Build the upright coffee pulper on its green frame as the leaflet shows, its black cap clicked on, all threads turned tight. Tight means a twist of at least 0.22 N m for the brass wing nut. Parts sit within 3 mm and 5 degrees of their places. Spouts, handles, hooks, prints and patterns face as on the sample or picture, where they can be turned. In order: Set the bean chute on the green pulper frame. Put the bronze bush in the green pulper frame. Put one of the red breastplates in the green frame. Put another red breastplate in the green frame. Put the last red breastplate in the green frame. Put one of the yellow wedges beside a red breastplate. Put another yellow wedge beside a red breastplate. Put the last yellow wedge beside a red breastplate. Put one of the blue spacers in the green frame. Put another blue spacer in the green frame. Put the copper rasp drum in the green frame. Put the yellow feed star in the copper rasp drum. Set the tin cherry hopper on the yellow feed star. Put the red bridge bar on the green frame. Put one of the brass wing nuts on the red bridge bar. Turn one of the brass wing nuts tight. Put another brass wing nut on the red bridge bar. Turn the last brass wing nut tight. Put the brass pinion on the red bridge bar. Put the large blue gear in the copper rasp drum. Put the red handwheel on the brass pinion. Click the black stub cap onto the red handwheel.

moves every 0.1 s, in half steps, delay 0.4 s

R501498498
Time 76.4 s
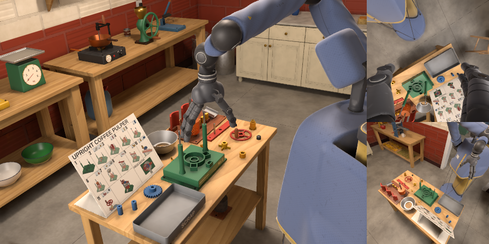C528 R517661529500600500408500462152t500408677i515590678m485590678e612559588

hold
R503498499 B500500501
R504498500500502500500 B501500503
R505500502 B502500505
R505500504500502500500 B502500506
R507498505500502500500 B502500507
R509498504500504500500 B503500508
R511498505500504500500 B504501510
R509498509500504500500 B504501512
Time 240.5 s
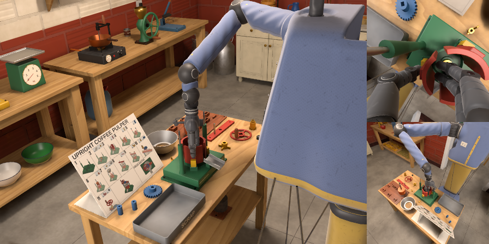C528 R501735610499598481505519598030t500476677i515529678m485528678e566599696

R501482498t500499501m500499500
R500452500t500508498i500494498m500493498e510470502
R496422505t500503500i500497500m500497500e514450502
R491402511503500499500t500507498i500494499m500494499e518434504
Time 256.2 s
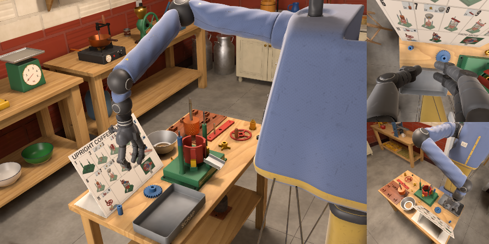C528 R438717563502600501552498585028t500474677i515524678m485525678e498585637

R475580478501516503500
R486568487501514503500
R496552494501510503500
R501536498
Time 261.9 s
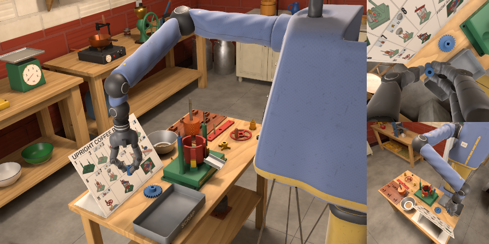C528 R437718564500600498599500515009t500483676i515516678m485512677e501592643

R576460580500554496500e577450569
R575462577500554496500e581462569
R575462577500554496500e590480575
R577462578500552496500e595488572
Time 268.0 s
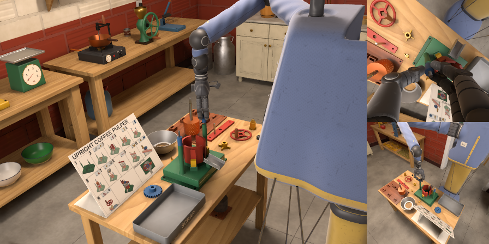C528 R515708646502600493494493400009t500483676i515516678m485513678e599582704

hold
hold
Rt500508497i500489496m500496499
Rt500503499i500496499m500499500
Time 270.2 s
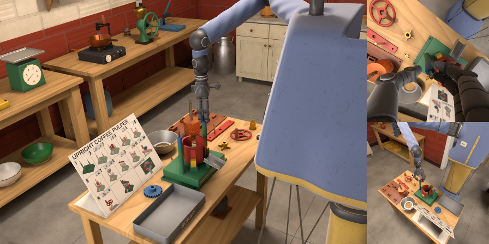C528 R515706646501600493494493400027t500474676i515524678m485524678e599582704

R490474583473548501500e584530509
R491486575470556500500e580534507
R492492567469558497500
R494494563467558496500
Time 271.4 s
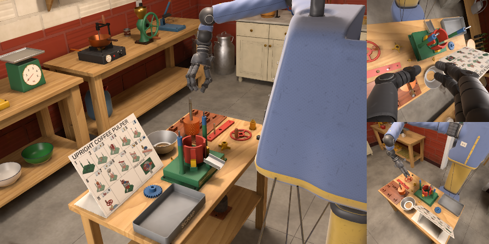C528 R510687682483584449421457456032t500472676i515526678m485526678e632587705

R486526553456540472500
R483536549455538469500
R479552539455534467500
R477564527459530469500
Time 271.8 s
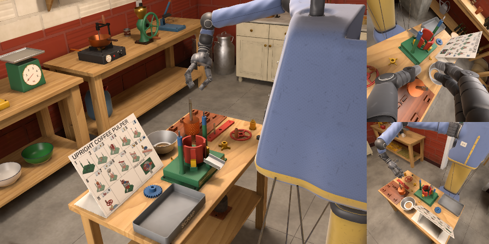C528 R508689695476569432407464497032t500472676i515526678m485526678e629592706

R477572507474518480500
R479570493491508491500
R485554485
R493538486e474524495
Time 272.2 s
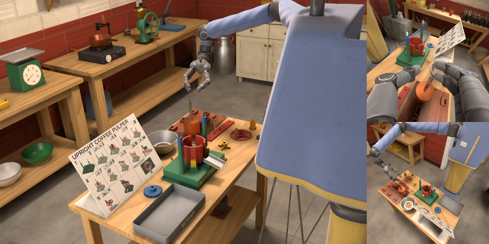C528 R504698705470550419405491530032t500472676i515526678m485526678e615602706

R496520489e477512497
R499510493e479508497
R500504496500500500500e484504497
Re484502497
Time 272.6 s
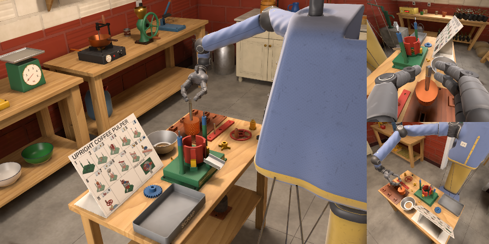C528 R500711705468545417407501536032t500472676i515526678m485526678e604612705

R502496496
hold
hold
hold
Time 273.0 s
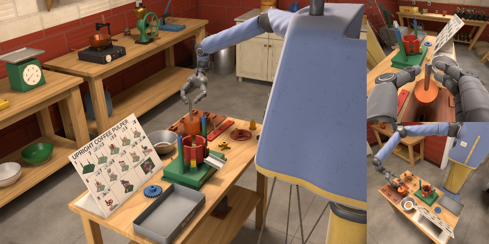C528 R500714704468545417407500536032t500472676i515526678m485526678e603614705

R502496495
hold
R502498495
hold
hold
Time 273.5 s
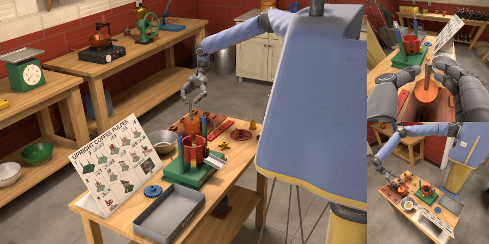C528 R500714704468545417407500536032t500472676i515526678m485526678e603614705

hold
R497510497500498500500
R496524498t500504500i500496500m500496500
R497530497498498499500t500505500i500495500m500495500
R502526496
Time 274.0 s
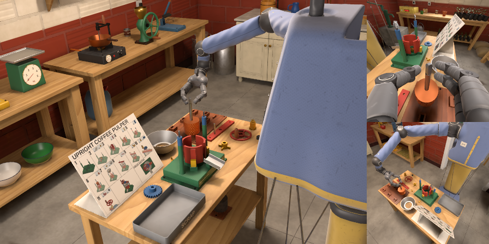C528 R500714704468545417407500536032t500472676i515526678m485526678e603614705

R502516496t500505500i500495500m500495500
R502506496t500504500i500495500m500495500
R501500494t500504500i500495500m500495500
Rt500504500i500495500m500495500
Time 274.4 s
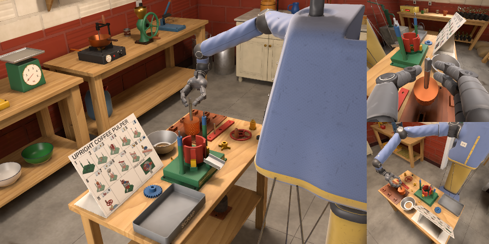C528 R499718704469545416406501535026t500475676i515524678m485524678e598615704

Rt500504500i500495500m500495500
Rt500499500i500495500m500495500
Rt500499500i500495500m500500499
Rt500510496i500494497m500493497
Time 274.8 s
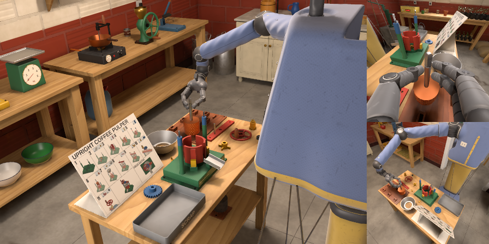C528 R499721705470545416406501534017t500480676i515519678m485519678e597617704

Rt500520491i500488494m500487494
R502492496t500527487i500482491m500481492
R502486496
R502476496
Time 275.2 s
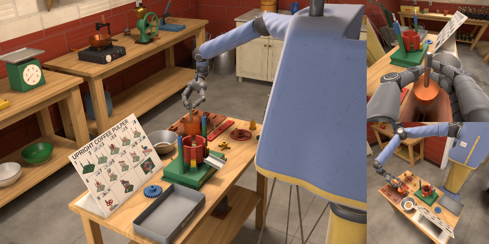C528 R499721704469545416406501534012t500480677i515514679m485515678e597617704

R500466496
R502462496
R502464496
R502476495
hold
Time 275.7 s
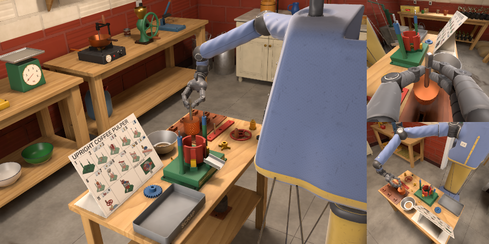C528 R499720704470545416406501534008t500484676i515513678m485514677e598616704

hold
hold
R500478496
R500462491
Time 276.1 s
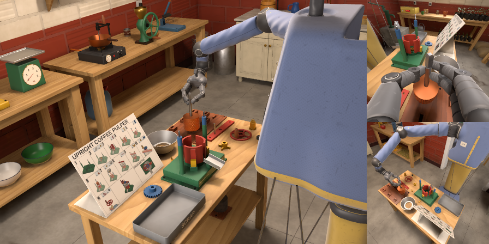C528 R499714705469545416406501535007t500484676i515513678m485514677e600613705

R493444477
R485434459500500500500
R474432436
R462436418500500500500e533506499
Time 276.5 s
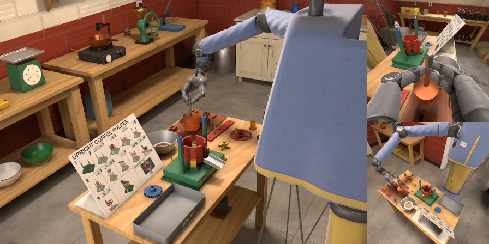C528 R499714705470545416406501534007t500484676i515513678m485514677e600613705

R456444406e529512500
R456448402499502502500e523516502
R462454398499502502500e521522498
R471454398e521518496
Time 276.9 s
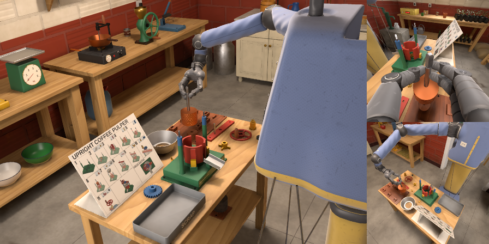C528 R496702697470546416406501535007t500484676i515513678m485514677e608611706

R486458393500502500500e529518498
R499452393e536514498
R516454394501502503500e546506501
R530456397
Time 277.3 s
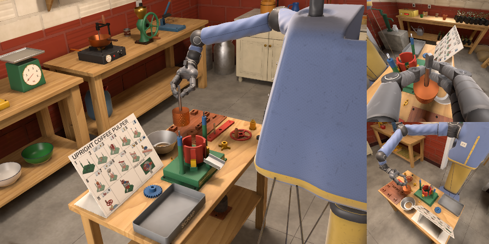C528 R486692678469546417406500535007t500484676i515513678m485514677e615614706

R544456401499502502500
R553460405
R557468405
R556482409500500500500e551498494
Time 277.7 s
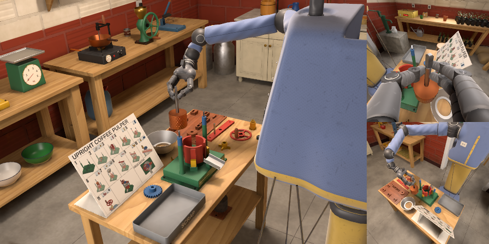C528 R485684656469548418407500536007t500484676i515513678m485514677e623616705

R547506424e540498494
R536528444
R520536469
R507530488
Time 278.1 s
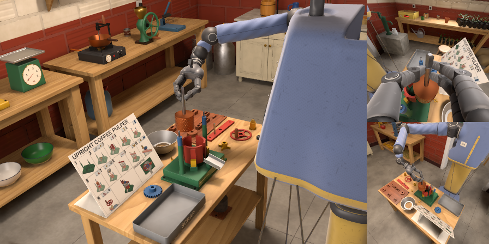C528 R495677636467548419407499537007t500484676i515513678m485514677e636616704

R503518499
R503506499
R502498496
hold
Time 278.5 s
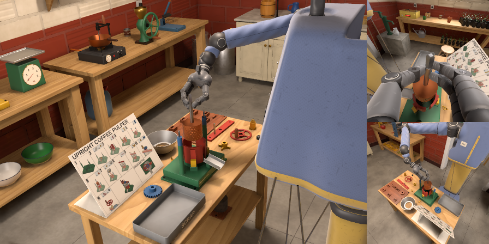C528 R502682624467548419407499537007t500484676i515513678m485513677e641617704

hold
Rt500523489i500481491
hold
hold
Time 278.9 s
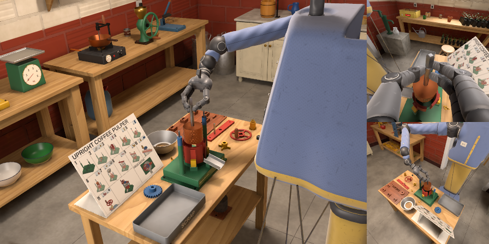C528 R502685624467548419407499537007t500484676i515513678m485514677e641618703

hold
R503494499
hold
hold
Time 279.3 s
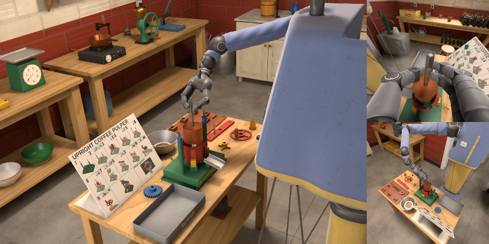C528 R502685624467548419407499537007t500484676i515513678m485514677e640618703

R501492498
hold
R499496502
R499502508
